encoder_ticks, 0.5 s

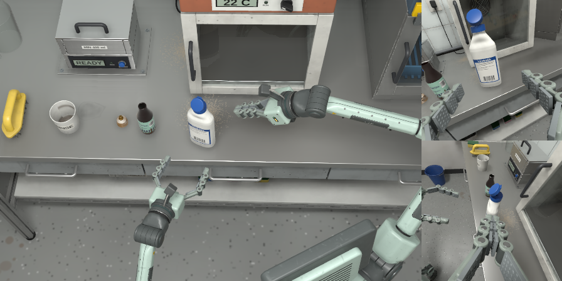R joints -3 134 29 107 -49 45 13, 574 -214 272, 70 32 -64, 39 -92 -3, 0. L joints 55 31 -36 108 -102 52 -7, 614 -44 124, 42 -88 -22, -90 -44 3, 104. Torso joints 255. Camera 27 339 1565, 37 -30 -88, -68 -73 -4
2013,3575,2377,3261,1488,2562,2196,0,2678,2395,1639,3279,889,2640,1964,104,255

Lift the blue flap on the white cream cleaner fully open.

1873,3630,2454,3174,1404,2571,2274,0,2682,2278,1591,3104,911,2574,1791,104,254
